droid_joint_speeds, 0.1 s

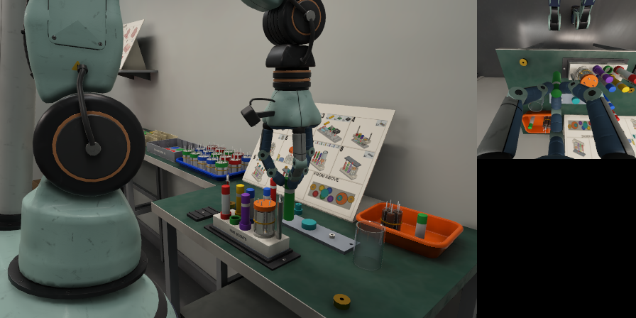R joints 17 -11 137 3 44 -78, 257 -80 183, 1 -1 -100, 51 86 0, 13, tips 0 -14 146, 12 7 146, -13 7 146. Torso joints 232. Base. Camera -169 -441 360, 63 73 -25, 76 -65 0

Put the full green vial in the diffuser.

[-1.05, -0.31, 0.00, -0.25, 0.27, 1.21, 1.00, 0.000, 0.000, 0.000, 0.000, 0.000, 0.000, 0.000, 0.000, 0.000, 0.000, 0.000, 0.000, 0.00]
